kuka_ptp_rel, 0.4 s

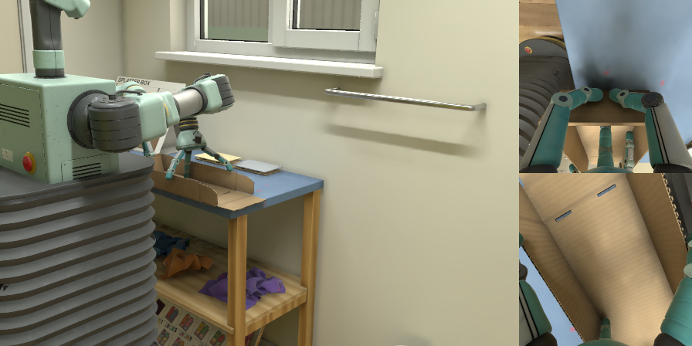R joints 96 -8 -107 65 -116 116 88, 496 45 30, -9 -29 -95, -57 80 -19, 142, tips 0 -109 127, 95 55 129, -95 55 129. L joints 73 56 -71 104 -128 110 43, 478 286 25, 0 -16 -99, 86 51 -8, 21, tips 0 15 143, 13 -6 143, -23 -13 145. Torso joints 260. Base. Camera -593 -1152 483, 73 63 -26, 66 -75 2

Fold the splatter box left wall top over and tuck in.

R: SET_middle({middle_x -1.4, middle_y -0.3, middle_z -0.9})
L: PTP_REL {A1 -2.35, A2 1.68, A3 2.66, A4 -1.19, A5 4.01, A6 -2.93, A7 -1.88}
L: GRIP(0.0)
L: SET_thumb({thumb_x 0.0, thumb_y -6.2, thumb_z -2.6})
L: SET_index({index_x -6.7, index_y 5.2, index_z -4.6})
L: SET_middle({middle_x 5.7, middle_y 3.6, middle_z -3.0})
